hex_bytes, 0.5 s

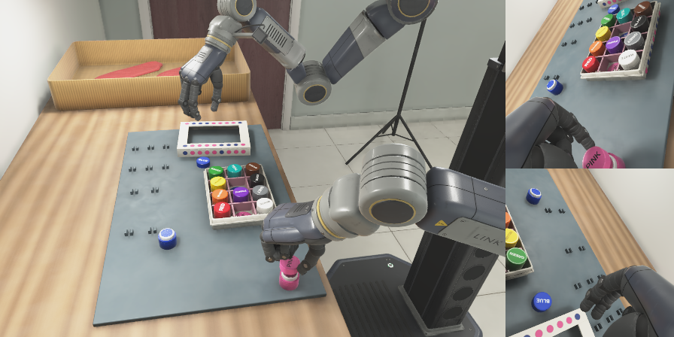R -99 398 796, 0 100 0, -71 0 -71, 39, tips 15 20 124, 24 74 125, 6 74 125, -10 41 66, -21 39 60. L 70 451 401, 0 100 0, 81 0 -58, 14, tips 15 -28 124, 15 -69 125, 7 -44 63, -10 -42 56, -22 -42 51. Base. Camera 513, 1 57 82, 100 -3 0

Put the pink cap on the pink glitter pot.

800800800800800800987800800800800800800800800800800800800800800800814807898800800800FFF800800800800800800800800800800800800800800800800800800
